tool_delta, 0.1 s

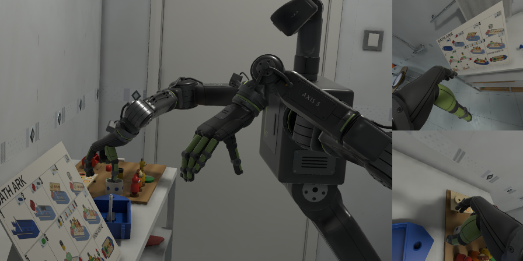R -240 533 1820, -2 100 -1, -87 -2 50, 70, tips 15 4 125, 24 89 126, 6 89 126, -10 40 66, -21 39 60. L 54 345 1254, 1 100 0, 91 0 42, 96, tips 15 12 123, 21 -106 124, 4 -106 125, -13 -107 122, -28 -104 102. Base. Camera 613, 1 21 98, 100 -6 0

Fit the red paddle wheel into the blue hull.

R457544498501499525499t500500500i500500500m500500500r500500500l500500500 L500500500
